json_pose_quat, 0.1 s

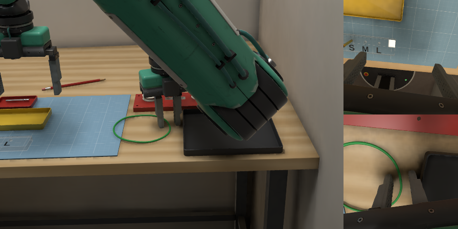R 581 -322 12, 0 -1 -100, 34 -94 1, 26. L 499 -50 128, 0 0 -100, 0 -100 0, 110. Camera -321 -423 476, 89 9 -44, 8 -100 -4
{"right": {"position": [0.581, -0.322, 0.012], "rotation": [0.003, 0.985, 0.170, 0.000], "gripper": 0.026}, "left": {"position": [0.499, -0.050, 0.128], "rotation": [0.001, -1.000, 0.000, 0.001], "gripper": 0.110}}

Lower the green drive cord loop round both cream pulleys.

{"right": {"position": [0.581, -0.322, 0.010], "gripper": 0.000}, "left": {"position": [0.499, -0.050, 0.127]}}
